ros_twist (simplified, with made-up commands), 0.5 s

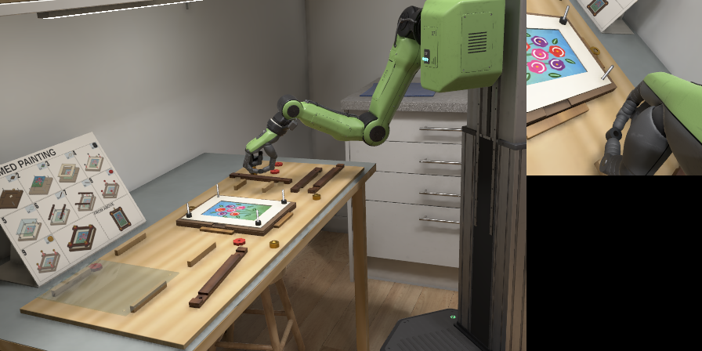R 579 -221 80, 0 0 -100, 98 -21 0, 4, tips 18 33 107, 19 59 108, 7 44 67, -10 41 60. Base. Camera 1025 1543 648, -24 -92 -30, -96 27 -7

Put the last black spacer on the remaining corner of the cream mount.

twist: {linear: {x: 0.190, y: 0.011, z: 0.039}, angular: {x: 0.01, y: 0.01, z: 0.10}}
gripper: {position: 0.001}
thumb: {thumb_x: 0.000, thumb_y: 0.000, thumb_z: 0.000}
index: {index_x: 0.000, index_y: 0.000, index_z: 0.000}
middle: {middle_x: 0.000, middle_y: 0.000, middle_z: 0.000}
ring: {ring_x: 0.000, ring_y: 0.000, ring_z: 0.000}
cmd_vel: {linear: {x: 0.000, y: 0.000}, angular: {z: 0.000}}
